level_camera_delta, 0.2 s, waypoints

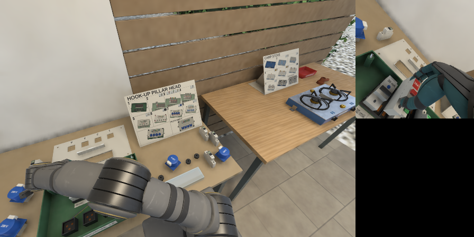R -430 591 272, 1 100 -1, -43 1 90, 39, tips 13 9 104, 18 61 105, 3 61 105. Base. Camera 731, 0 70 71, 100 0 0

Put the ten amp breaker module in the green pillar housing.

R500537499500500499486t502524496i499485496m500492498 B500500500
